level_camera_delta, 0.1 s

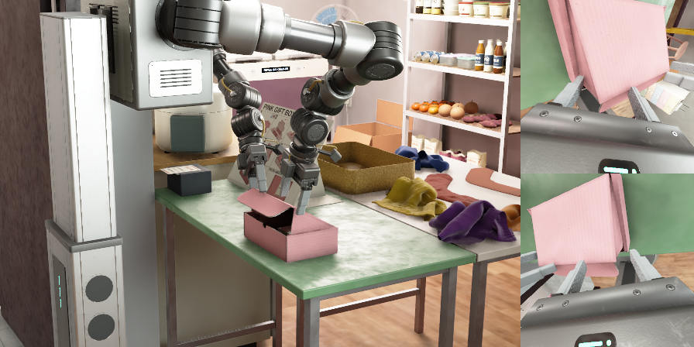R 79 554 1918, -17 96 24, 43 29 -85, 78. L -4 580 2075, 15 81 -56, 20 -58 -79, 80. Base. Camera 707, 0 24 97, 100 0 0

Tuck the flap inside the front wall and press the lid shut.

R493491504484534492497 L500500500500500500499 B500500500
